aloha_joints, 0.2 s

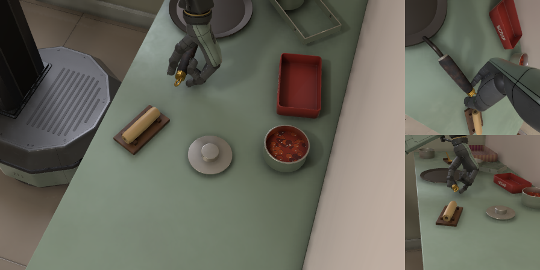R joints 10 38 79 -18 -104 -36, 663 -184 49, -46 -47 -76, 83 8 -55, 20, tips 19 29 149, 20 84 150, 8 52 89, -13 49 79. Torso joints 625. Camera 1010 -949 1122, -19 49 -85, 93 36 0
[0.173, 0.655, 1.375, -0.310, -1.819, -0.634, 0.17, 0.019, 0.029, 0.149, 0.020, 0.084, 0.150, 0.008, 0.052, 0.089, -0.013, 0.049, 0.079, 0.625]

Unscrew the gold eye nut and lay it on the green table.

[0.154, 0.748, 1.178, -0.364, -1.860, -0.649, 0.17, 0.019, 0.029, 0.149, 0.020, 0.083, 0.150, 0.007, 0.052, 0.089, -0.014, 0.048, 0.079, 0.625]
